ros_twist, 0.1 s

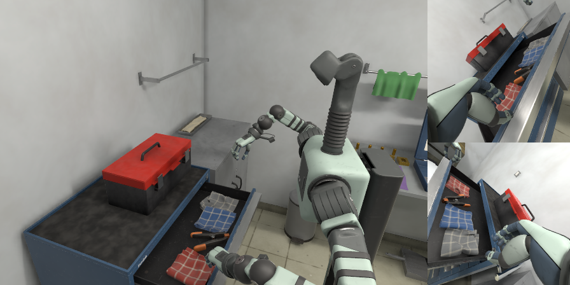R 363 -304 1077, 17 12 -98, 80 56 20, 22, tips 13 22 104, 18 57 105, 3 56 105, -11 57 103. L 381 234 973, 13 -30 -95, -75 59 -29, 23, tips 13 -19 105, 18 -55 105, 3 -55 105, -10 -55 102. Base. Camera 302 894 1734, 14 -89 -44, -99 -16 2

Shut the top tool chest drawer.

right_twist: {linear: {x: 0.000, y: 0.000, z: 0.000}, angular: {x: 0.00, y: 0.00, z: 0.00}}
right_gripper: {position: 0.022}
right_thumb: {thumb_x: 0.000, thumb_y: 0.000, thumb_z: 0.000}
right_index: {index_x: 0.000, index_y: 0.000, index_z: 0.000}
right_middle: {middle_x: 0.000, middle_y: 0.000, middle_z: 0.000}
right_ring: {ring_x: 0.000, ring_y: 0.000, ring_z: 0.000}
left_twist: {linear: {x: -0.050, y: 0.052, z: -0.019}, angular: {x: -0.21, y: -0.19, z: 0.48}}
left_gripper: {position: 0.014}
left_thumb: {thumb_x: 0.000, thumb_y: -0.014, thumb_z: 0.000}
left_index: {index_x: 0.000, index_y: 0.015, index_z: 0.000}
left_middle: {middle_x: 0.000, middle_y: 0.015, middle_z: 0.000}
left_ring: {ring_x: 0.000, ring_y: 0.015, ring_z: 0.000}
cmd_vel: {linear: {x: 0.000, y: 0.000}, angular: {z: 0.00}}
